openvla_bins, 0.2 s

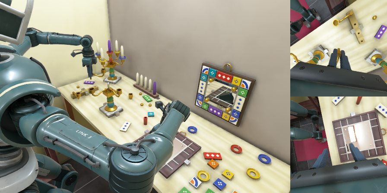R 49 175 768, -29 60 74, 74 -35 57, 67. L -344 -139 1179, -6 84 53, 3 -53 85, 11. Base. Camera 707, 1 -85 -53

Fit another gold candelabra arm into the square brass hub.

128 128 128 128 128 128 155 160 128 102 129 78 96 0 128 128 128
